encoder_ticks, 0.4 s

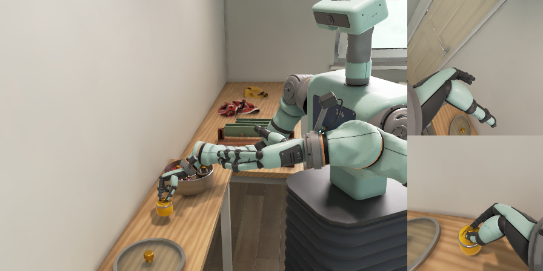R joints 12 26 -7 108 32 -67 94, 532 -250 90, 46 54 -71, 77 -64 0, 3, tips 12 27 104, 13 49 106, 6 37 56. L joints 16 89 6 127 80 -32 137, 462 249 471, 40 -92 -1, -89 -39 23, 81, tips 13 10 103, 18 -89 104, 3 -89 105. Torso joints 334. Base. Camera 713 839 746, -27 -89 -37, -95 31 -6
2180,2338,1968,3272,2413,1287,3116,3,12,27,104,13,49,106,6,37,56,2235,3059,2122,3492,2961,1683,3608,81,13,10,103,18,-89,104,3,-89,105,334,0,0,2048

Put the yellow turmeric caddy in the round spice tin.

2084,2464,2065,3423,2595,1227,3109,0,14,41,101,15,37,101,6,37,54,2234,3060,2124,3492,2962,1683,3608,81,13,10,103,18,-89,104,3,-89,105,333,0,0,2048
